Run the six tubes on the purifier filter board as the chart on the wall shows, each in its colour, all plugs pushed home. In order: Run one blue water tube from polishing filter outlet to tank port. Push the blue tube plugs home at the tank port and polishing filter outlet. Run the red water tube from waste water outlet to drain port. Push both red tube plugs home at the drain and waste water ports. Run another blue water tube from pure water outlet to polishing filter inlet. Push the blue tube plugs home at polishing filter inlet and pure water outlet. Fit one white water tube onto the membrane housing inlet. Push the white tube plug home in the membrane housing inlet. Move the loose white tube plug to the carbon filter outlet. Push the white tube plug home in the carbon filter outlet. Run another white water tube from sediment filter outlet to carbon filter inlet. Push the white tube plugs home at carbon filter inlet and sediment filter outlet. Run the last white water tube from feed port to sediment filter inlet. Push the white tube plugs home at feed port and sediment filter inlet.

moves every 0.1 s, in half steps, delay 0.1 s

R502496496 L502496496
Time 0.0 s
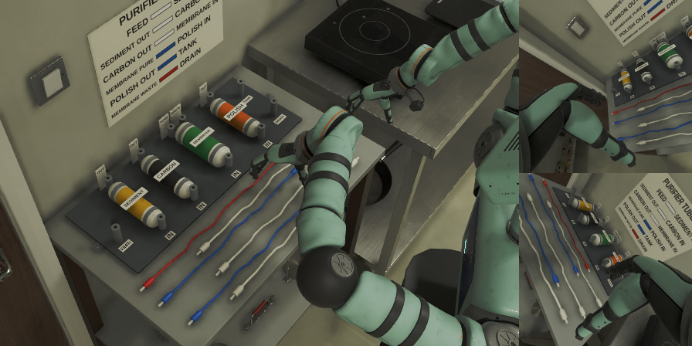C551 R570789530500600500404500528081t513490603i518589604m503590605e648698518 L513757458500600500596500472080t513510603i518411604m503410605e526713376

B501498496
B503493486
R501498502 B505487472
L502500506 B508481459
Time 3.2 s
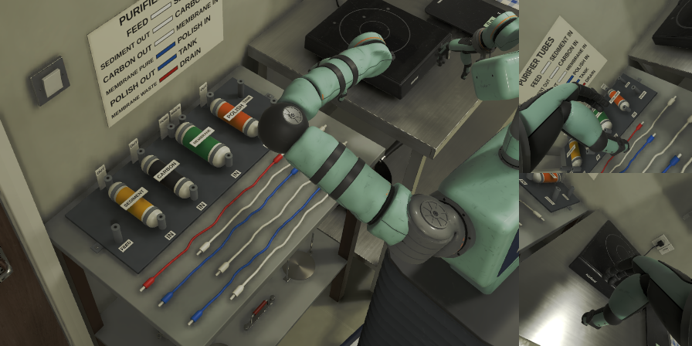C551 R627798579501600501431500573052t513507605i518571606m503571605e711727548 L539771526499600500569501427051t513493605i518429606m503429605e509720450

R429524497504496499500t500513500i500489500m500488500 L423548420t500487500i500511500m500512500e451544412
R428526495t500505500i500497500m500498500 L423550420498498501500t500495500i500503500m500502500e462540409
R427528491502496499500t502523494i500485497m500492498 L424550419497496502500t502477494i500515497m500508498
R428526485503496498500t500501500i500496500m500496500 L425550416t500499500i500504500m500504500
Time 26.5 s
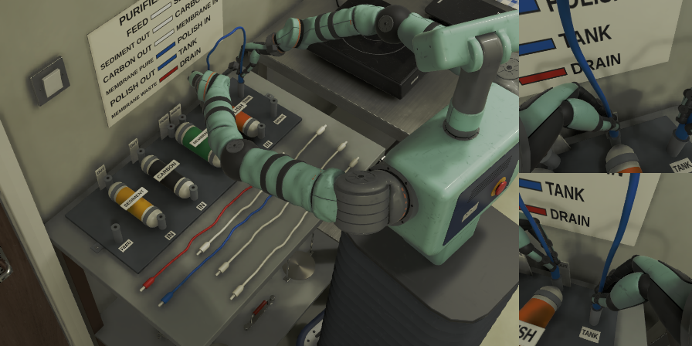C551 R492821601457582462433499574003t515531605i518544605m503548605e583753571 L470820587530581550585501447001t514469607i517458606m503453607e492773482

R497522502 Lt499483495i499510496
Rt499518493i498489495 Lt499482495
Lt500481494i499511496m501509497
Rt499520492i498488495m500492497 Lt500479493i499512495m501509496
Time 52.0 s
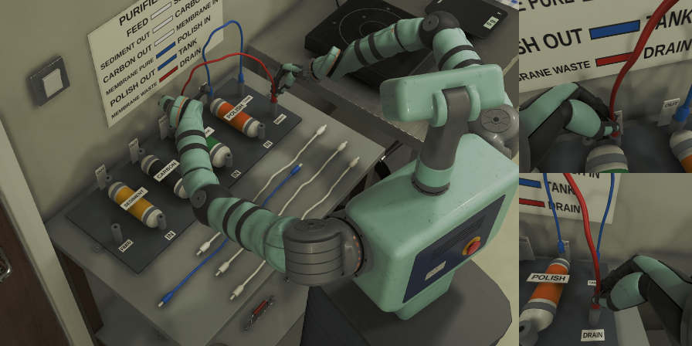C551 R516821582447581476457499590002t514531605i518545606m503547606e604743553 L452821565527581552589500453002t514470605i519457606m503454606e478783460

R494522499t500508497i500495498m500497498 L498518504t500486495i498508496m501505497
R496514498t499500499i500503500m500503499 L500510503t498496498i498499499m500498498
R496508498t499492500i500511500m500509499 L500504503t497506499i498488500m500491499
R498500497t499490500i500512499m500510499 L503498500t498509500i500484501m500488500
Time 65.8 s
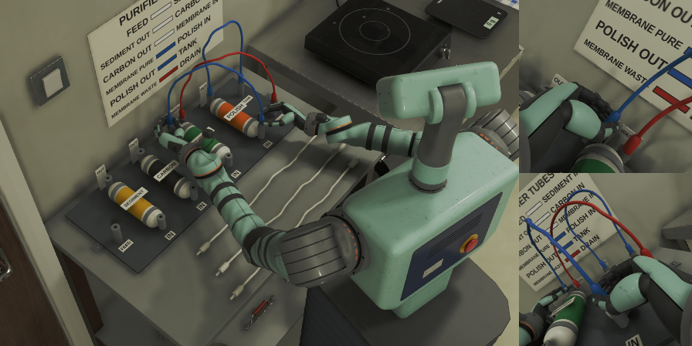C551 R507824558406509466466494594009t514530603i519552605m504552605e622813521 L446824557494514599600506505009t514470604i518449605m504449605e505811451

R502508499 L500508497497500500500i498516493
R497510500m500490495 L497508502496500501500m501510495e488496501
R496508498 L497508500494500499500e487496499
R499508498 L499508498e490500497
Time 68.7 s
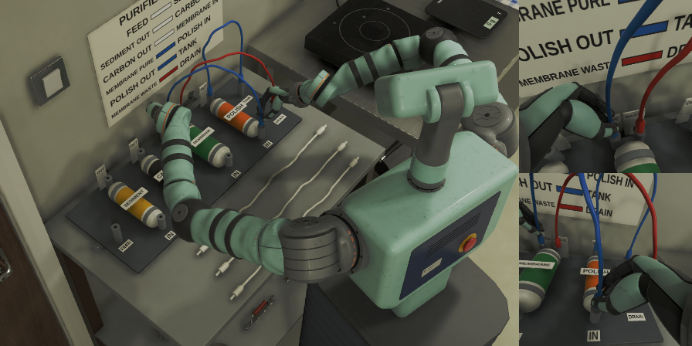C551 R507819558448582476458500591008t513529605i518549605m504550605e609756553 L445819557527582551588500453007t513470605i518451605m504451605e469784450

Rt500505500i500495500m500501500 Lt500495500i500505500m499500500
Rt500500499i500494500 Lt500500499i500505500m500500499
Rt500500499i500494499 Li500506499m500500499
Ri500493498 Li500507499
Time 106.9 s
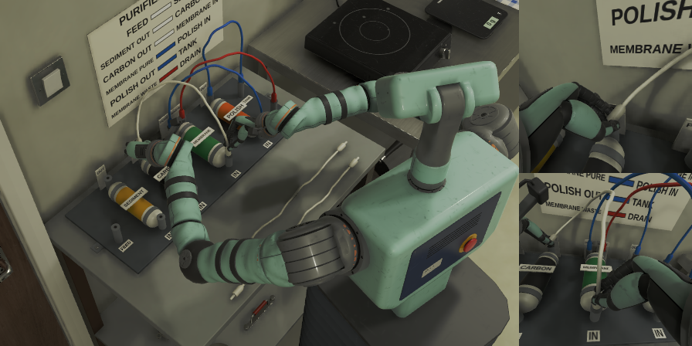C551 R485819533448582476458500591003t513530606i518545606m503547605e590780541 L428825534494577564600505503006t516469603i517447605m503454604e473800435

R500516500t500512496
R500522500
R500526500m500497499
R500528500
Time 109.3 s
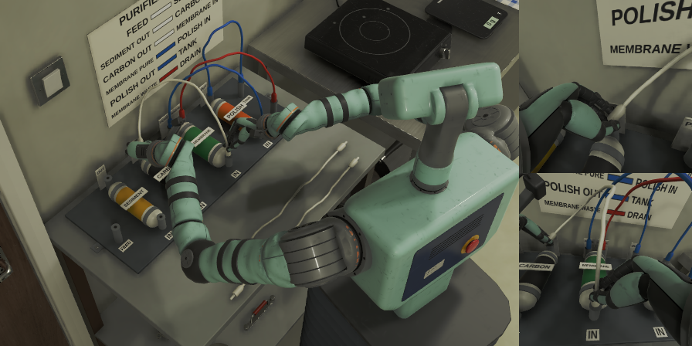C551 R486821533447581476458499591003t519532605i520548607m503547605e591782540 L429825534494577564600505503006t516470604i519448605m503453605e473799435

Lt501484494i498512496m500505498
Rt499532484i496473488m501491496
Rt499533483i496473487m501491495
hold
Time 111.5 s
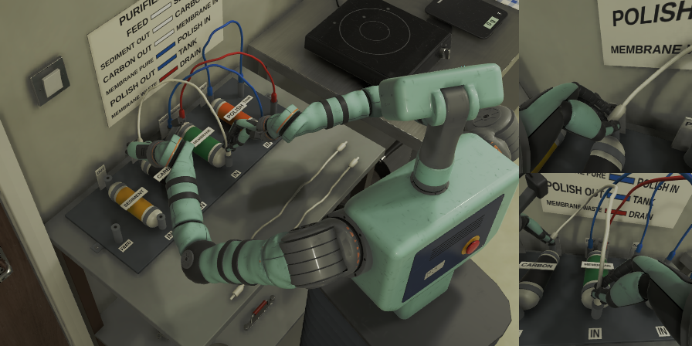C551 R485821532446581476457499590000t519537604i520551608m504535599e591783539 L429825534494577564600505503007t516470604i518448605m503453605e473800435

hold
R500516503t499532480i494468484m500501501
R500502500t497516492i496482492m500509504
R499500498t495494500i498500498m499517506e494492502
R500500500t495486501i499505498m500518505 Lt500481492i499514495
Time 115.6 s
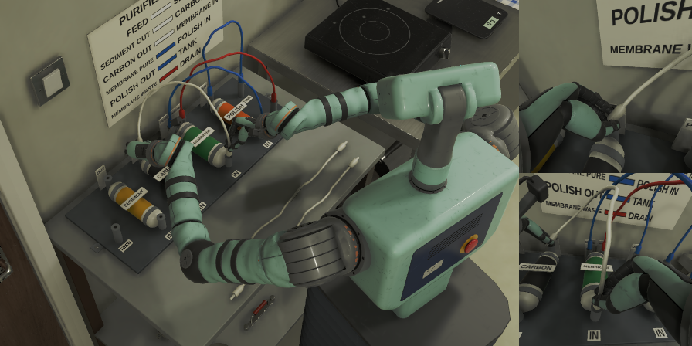C551 R485820532448582476457499590003t513530604i516543606m503548604e590781540 L428825534494577564600505503006t516470603i519448605m504453605e473800435

R500524500
R500524500t502520492i501486493m501495498
Rt502521492i501485493
R502524499t502522491i501485493
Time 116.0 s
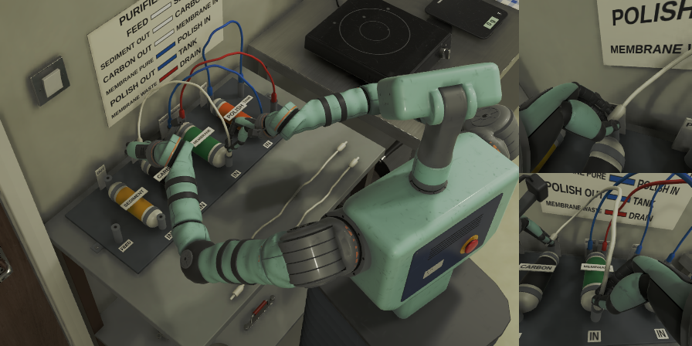C551 R485820533448582476457499590002t514530604i516542605m503547604e590781540 L428825534494577564600505503006t516470604i519448605m504453605e473800435

hold
Rt501524490i499484493m500494498
Rt501524489i498483492m500493497
hold
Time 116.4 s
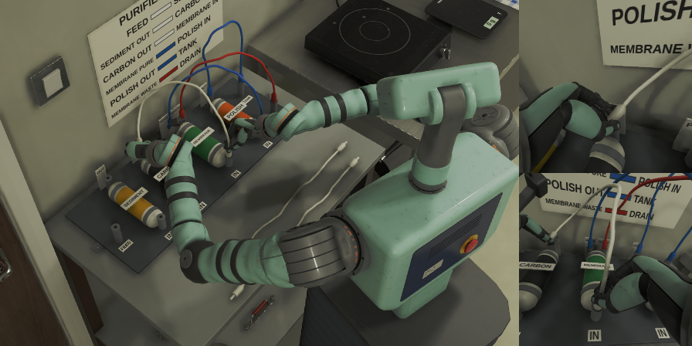C551 R485821533448582476457499590002t515531604i517542605m503548604e590782540 L428825534494577564600505503006t517470604i519448605m504454605e473800435

Rt501526488i498482491
Rt501527487i497481490m501492496
hold
R502512499t502528486i497480489m501491496
R503506498t502529485i497479489m501490496
R503504498t502530484i497479488
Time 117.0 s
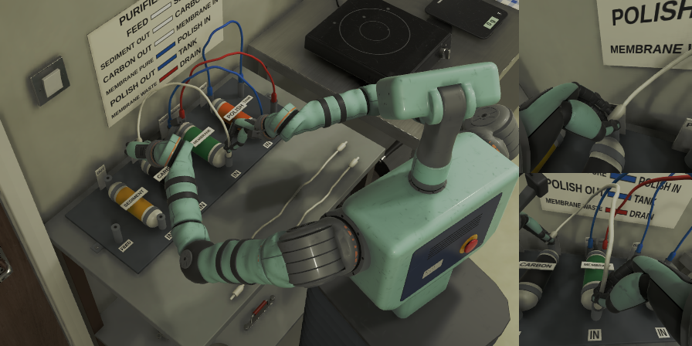C551 R485821532448582476457500590000t515532604i518541605m503549605e590782540 L428825534494577564600505503006t517470604i518448605m504454605e473800435

R500506497t502530484i497478488m501489495
R499506498t502531483i497477487
R501506502t502532482m501488495
R504508502
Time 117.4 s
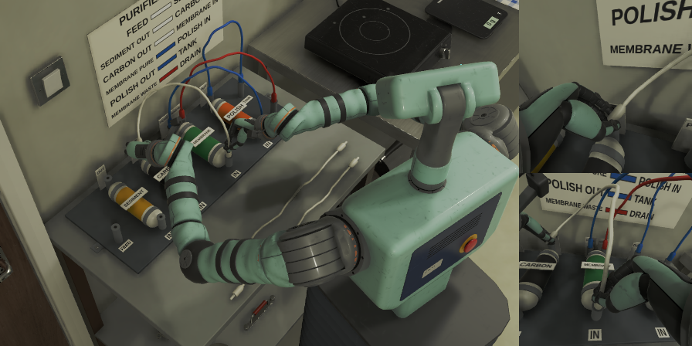C551 R485821532448582476457500590000t515532604i518541605m503548605e590782539 L428825534494577564600505503006t517470604i518448605m504454605e473800435

R506508501t503533480i497476485m501488494
R506510498t503534480i496475485m500487494
R505510496t503535479m500487493
R505514496
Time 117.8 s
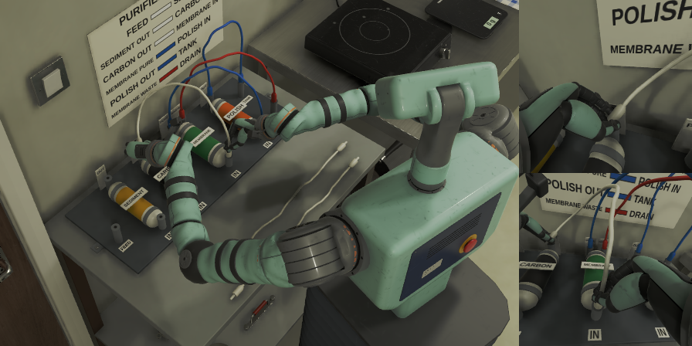C551 R485821532448582476457499590000t515533604i518540605m502549605e590782539 L428825534494577564600505503006t517470604i518448605m504454605e473800435

R502518499
R503522500
R503524500
R503526500
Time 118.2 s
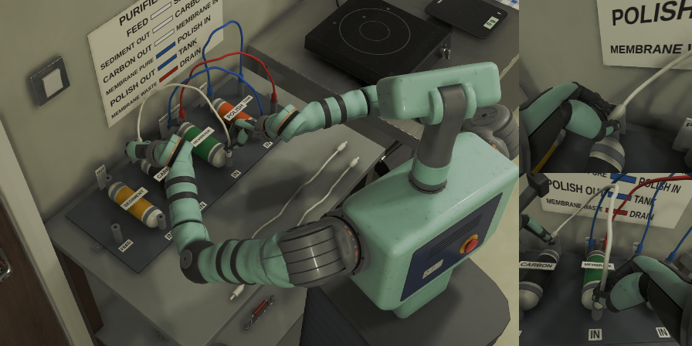C551 R485821532447582476457499590000t515533604i518540605m501549605e590783539 L428825534494577564600505503006t517470604i518448605m504454605e473800435

hold
hold
R503516500 L500490500506502501500
R504508502t501523488i497486492m502492496e500496503 L501478494512504499500
R504500502t498503498i499504499m502501499 L504466482520508498500t501480491i498515494m500506496
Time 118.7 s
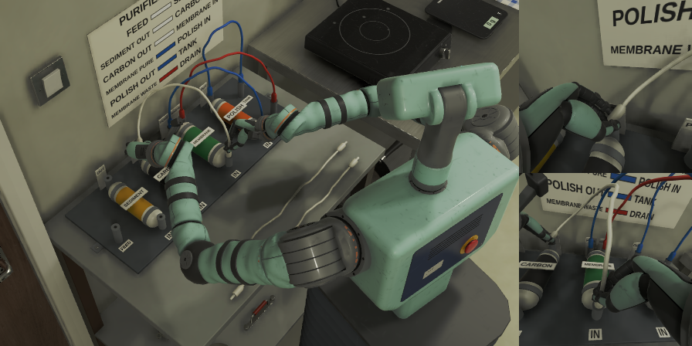C551 R485821532448582476457499590000t515533604i519540605m501549605e590782540 L428824534495575566600505502006t517470604i518448605m504454605e472800433

R507492503t497489501i500517501m501508500 L509462469530512498500
R517484507t497487501i500519500m501509500 L517468458533514498500t501478489i499516493m501507496
R530476511500500503500t497486501i500517500m501508501 L522474452533514498500t501476489
R547466500495500511500t499493501i499506500m501503501 L527478449533514498500e502512417
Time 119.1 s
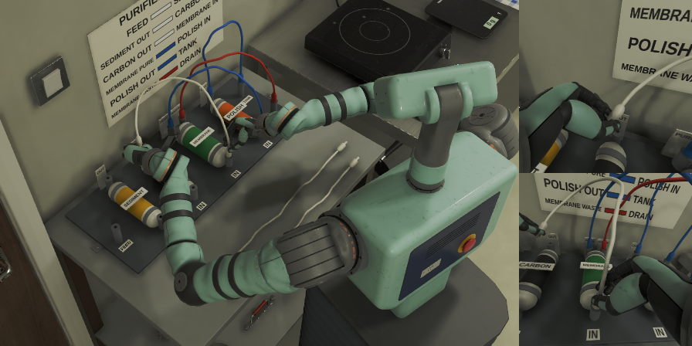C551 R487819533448582476457500590020t513524604i519556605m503557605e593781542 L430817527503559581600503494006t517470603i517448605m504454604e471804417

R560458484492502520500t500498500 L527484446533514498500i499517493m500506497
R552464460488504531500i499498500m500499500 L528488443532514497500
R536472437482504540500t500501500e553558481 L532492442530514498500
R518476426480504544500t500501500i500499500e538570463 L532496442526512498500
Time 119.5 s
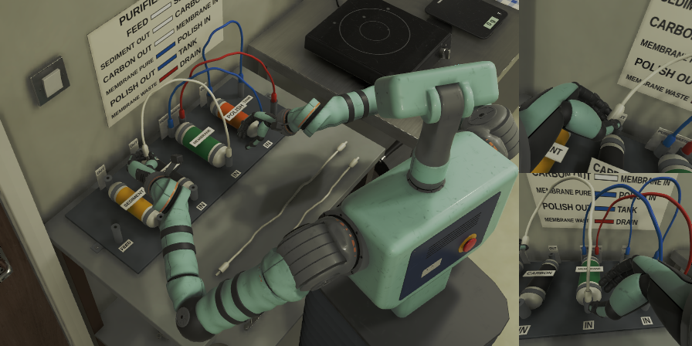C551 R497812528434569472459499591026t513520604i517559605m504558606e607788542 L436814516513538592599504485005t518469603i516447605m505454604e474807399

R501478423480504544500e520578449 L532498442523510498500
R481476425482504543500 L534500441520508498500
R463476428484504539500e477582413 L535502443519508499500
R449478433486504535500e464578398 L535502445519508499500t499477489i501516494m500505498
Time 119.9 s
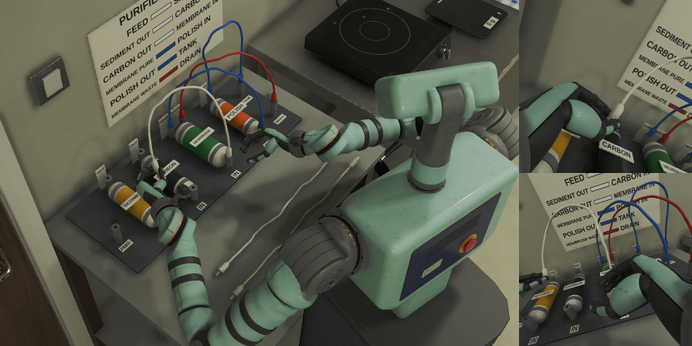C551 R494806511415541466462499593025t512520605i517558605m503558605e607806528 L444813503520522596598505479005t518469603i515447605m504455604e483810385

R441478439486504532500e454560398 L533504447519508499500
R434478449490504527500e443534418 L530502456516506498500
R428480461492502520500e434508439 L522500469512504499500
R422482475495502514500e428488458 L512500486
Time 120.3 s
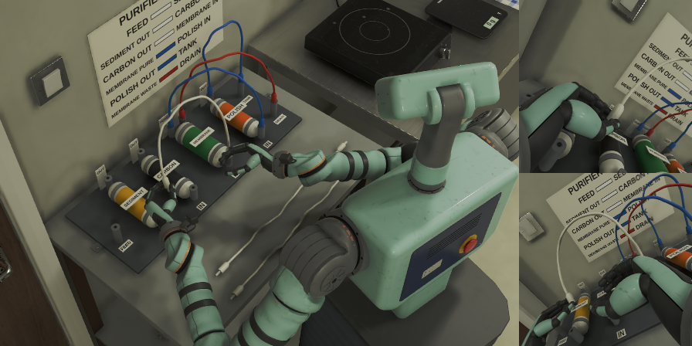C551 R480801499408519466465499594025t512520605i517558605m503558605e595813510 L450814492525510596596507475005t518469603i516447605m504454604e491812377

R421482486497500507500e424468481
R433484492e434460504 Lt498478489i501517493
R453488497e451462511
R477492499e473478507 L503496498
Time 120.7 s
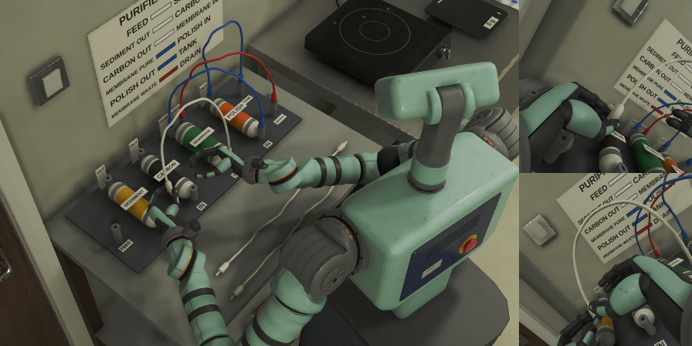C551 R464798496407514465465500594025t512520605i517558605m503558605e581806509 L451814491525509596596507474006t517469603i516447605m504454605e492812376

R496494498e490490503
hold
hold
hold
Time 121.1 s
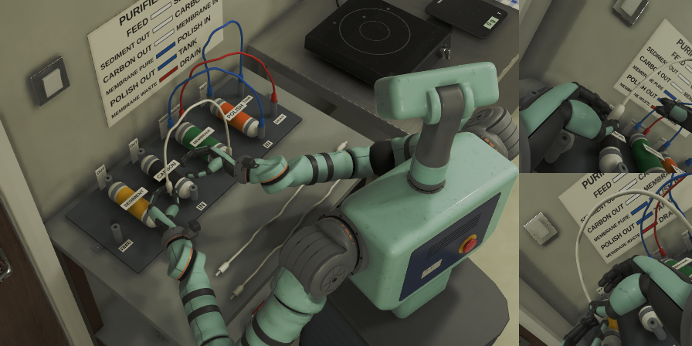C551 R462797496407514466465500594025t512520605i517558605m503558605e580805509 L451814491525509596596508474006t517469603i517447605m505454605e492812376

hold
hold
R504496502
hold
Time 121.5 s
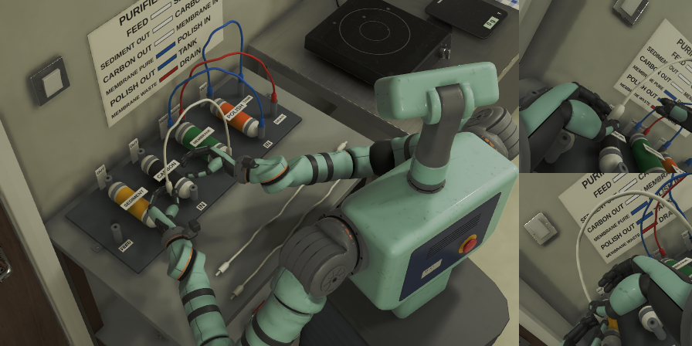C551 R462798496407515465465500594025t512520605i517558605m503558605e580805510 L451814491525509596596507474006t517469603i517447605m505454605e492812376

hold
hold
R480502497487502502500e480490492
R459504495476504505500e462478485
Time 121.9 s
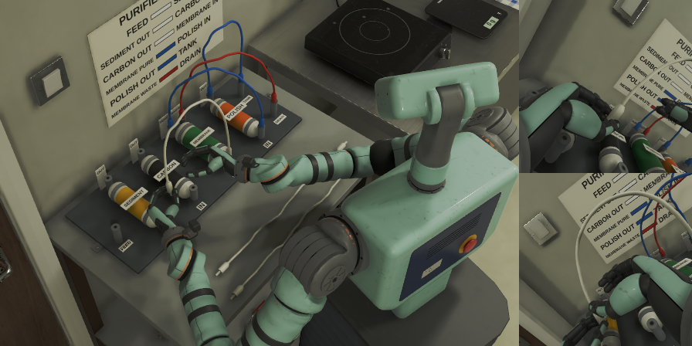C551 R460798496407512465466503594025t512520605i517558605m503558605e578804509 L451814491525509596596508474006t517469603i517447605m505454605e492812376

R459504495476504505500e461474484
R466504495481502504500e469482478
R478500494488500501500e478490476
R488498494e486494483
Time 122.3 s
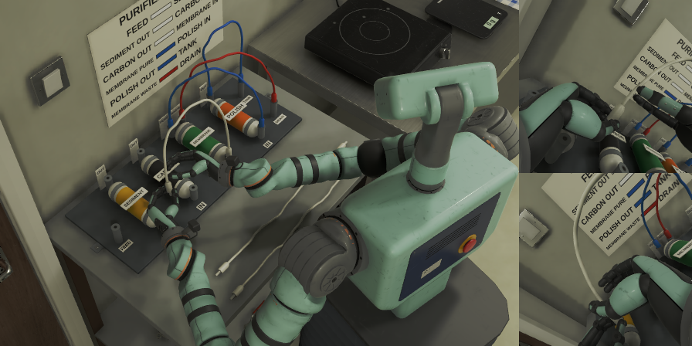C551 R452799495406505466467516593025t512520605i517558605m503558605e572800505 L451814491525509596596507474006t517469603i517447605m505454605e492812376

Re491496491
R502496499
hold
Rt500503500i500498500m500497500
Rt500505500i500496500m500495500 Lt498478489
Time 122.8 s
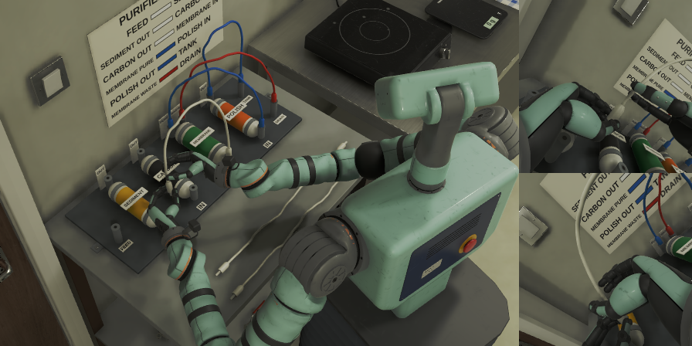C551 R451799495406505465467516593024t513521605i517558605m503557605e571800504 L451814491525509596596507474006t517469603i517447605m505454605e492812376

Rt500505500i500496500m500495500
Rt500505500i500495500m500495500
Rt500505500i500495500m500495500 Lm499507496
Rt500505500i500495500m500495500
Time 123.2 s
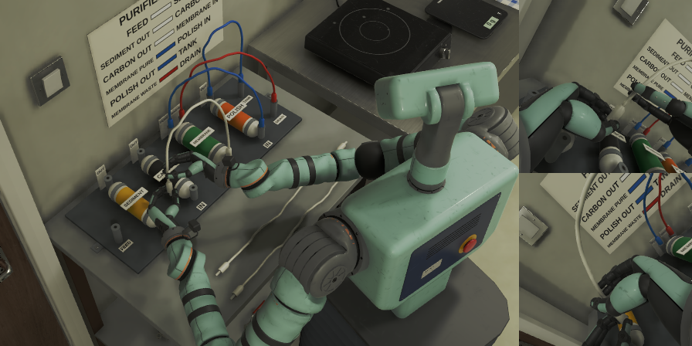C551 R451799495406505465467516593012t513527605i517552605m503551606e571800504 L451814491525509596596508474006t515469603i517447605m504453605e492812376

Rt500505500i500495500m500494500
Rt500505500i500495500m500494500
Rt500505500i500495500m500494500
Rt500505500i500495500m500494499 Lm501509496
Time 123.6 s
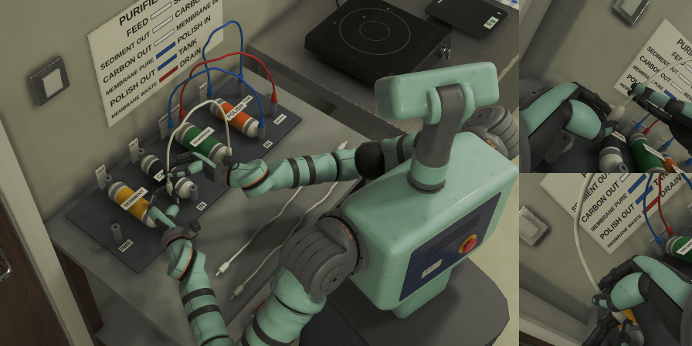C551 R451799495406505466467516593003t513531605i518547606m503546606e571800504 L451814491525509596596507474006t515469603i517448605m503453605e492812376

Rt500507500i500494500m500493499
Rt500503499i500493499m500492499
Ri500492497m500497498
Rt501514496i499492497m501493496
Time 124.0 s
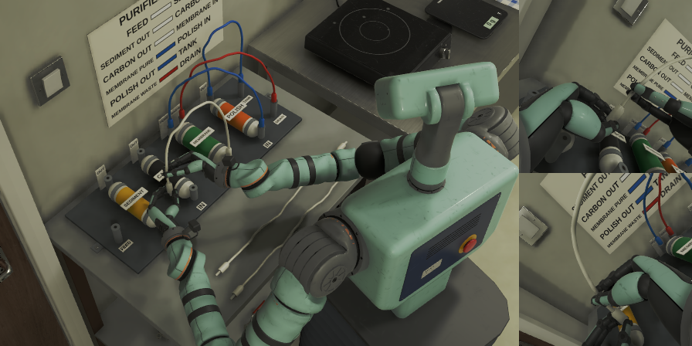C551 R451799495406505466467516593002t513529606i518543606m503543608e571800504 L451814491525508596596507474006t515469603i517448605m503453605e492812376

Rt501522494i499490496m501493496
Rt502526492i498487495m501490495
hold
Rt502523491
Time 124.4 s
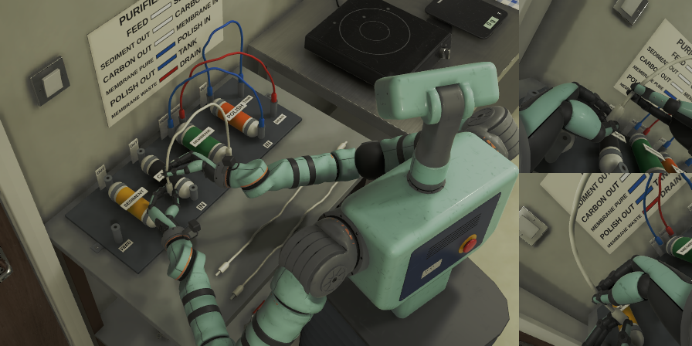C551 R451799495406505466467516593000t512533606i515542605m502545607e571800504 L451814491525509596596507474006t515470603i517448605m503453605e492812376

Rt502523491i501487494m502488494
hold
hold
hold
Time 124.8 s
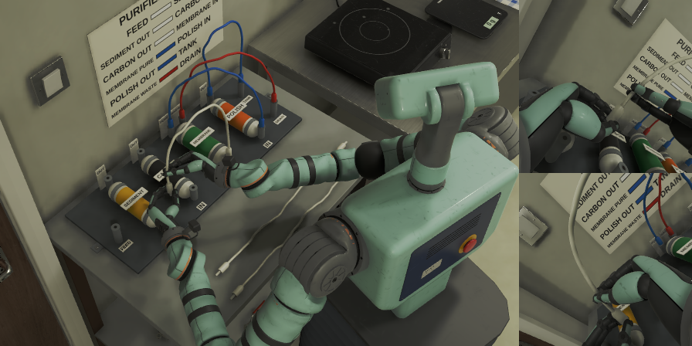C551 R451799495406505465467516593000t512534606i515543606m502545607e571800504 L451814491525508596596507474006t514470603i517448605m503453605e492812376

hold
Lt500485494i500511496m501506497
Lt500496499i500503499m500501499
Lt500501500i500499500m500499500
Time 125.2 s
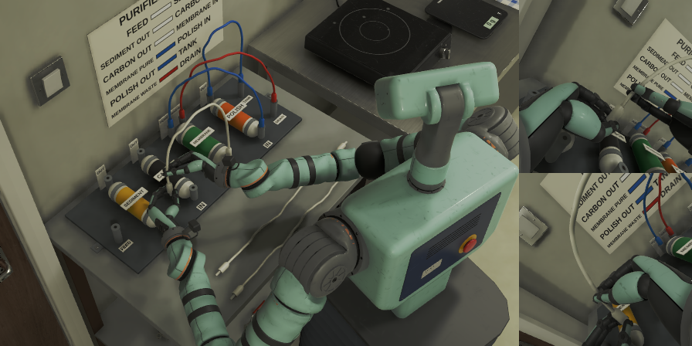C551 R451799495406505465467516593000t512534606i515543606m502545607e571800504 L451814491525508596596507474007t515470603i517447605m503453605e492812376

Lt500501500i500498500m500498500
Lt500501500i500498500m500498500
Lt500502500i500498500m500497500
Lt499506500i500494500m500492500
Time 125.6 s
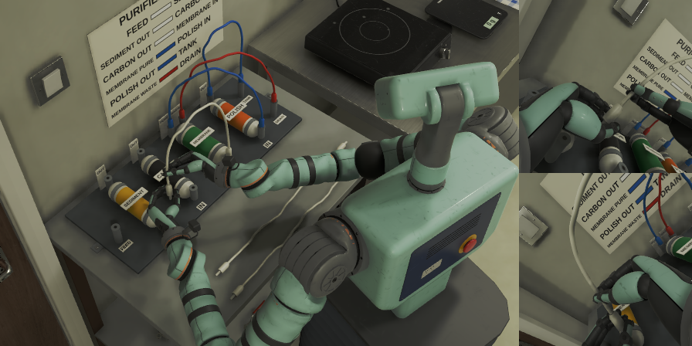C551 R451799495406505465467516593000t512534606i515543606m502544607e571800504 L451814491525509596596508474012t515472604i517445605m503451605e492812376

Lt499506500i500496500m500492500
Lt499505501i501498500
Lt499503501i501501500
hold
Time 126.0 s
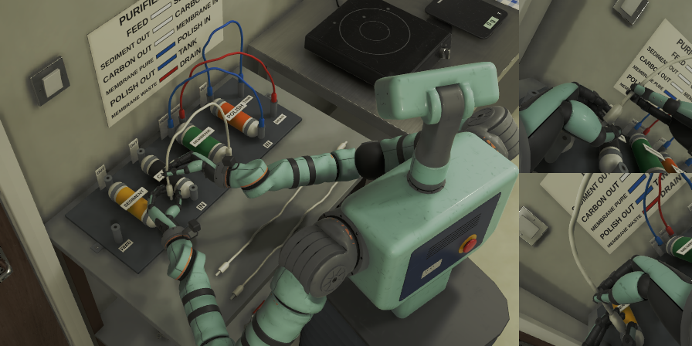C551 R451799495406505465467516593000t512534606i515543606m502544607e571800504 L451814491525509596596508474024t514478604i518441605m503443605e492812376

Lm501499500
L503494500
L503488500
L503482500
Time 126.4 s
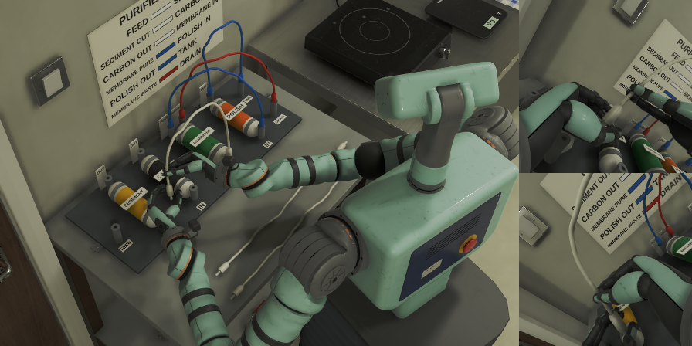C551 R451799495406505465467516593000t512534606i515543606m502544607e571800504 L451813491525509596596508474024t513479605i518442605m504442605e491811376

L504480499
L503482498
hold
hold
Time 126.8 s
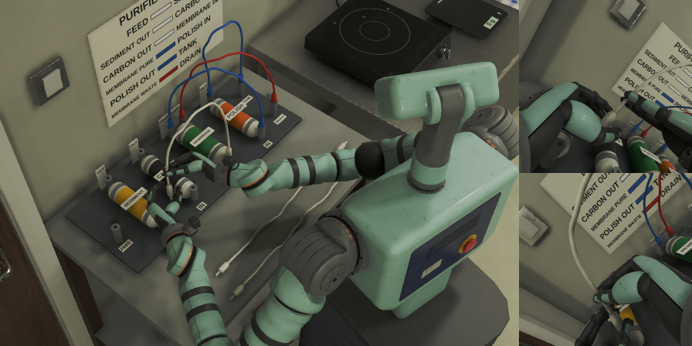C551 R451799495406505465467516593000t512534606i515543606m502544607e571800504 L451810491525509596596507474024t513479605i518442605m504442605e490811375

hold
hold
L503496500
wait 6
L502494499488500497500
L501492494474498492500
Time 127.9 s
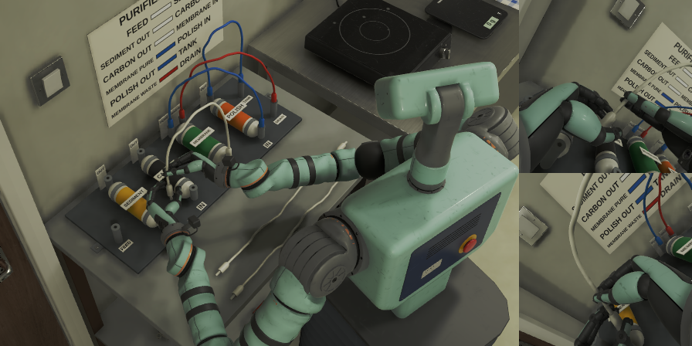C551 R451799495406505465467516593000t512534606i515543606m502544607e571800504 L451810491525512596596505474024t513479605i518442605m504442605e488809375

L501492494469498491500
L502492496469498491500
L502492496469498491500e439438494
L502492496471498491500
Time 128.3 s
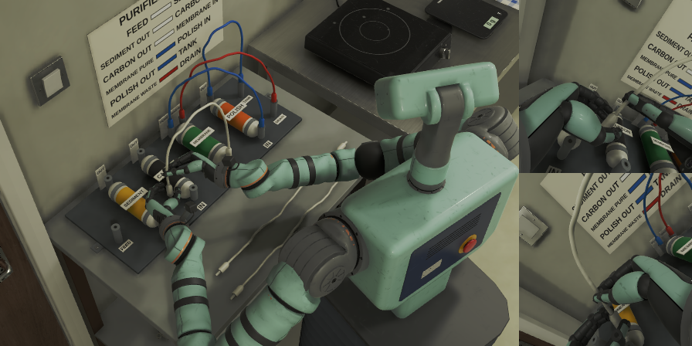C551 R451799495406505465467516593000t512534606i515543606m502544607e571800504 L451810490525532591597492476024t513479605i518442605m504442605e476797372

L502492499478500494500
L503494500484500494500
L503496500490500497500
hold
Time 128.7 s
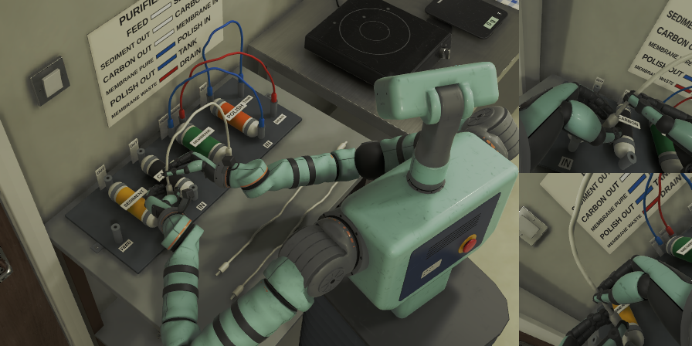C551 R451799495406505466467516593000t512534606i515543606m502544607e571800504 L450810490526543587596485478024t513479605i518442605m504442605e470790373

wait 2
Lt500494500i500504500m500505500
hold
Li500504500m500505500
Lt499495500i500504500m500505500
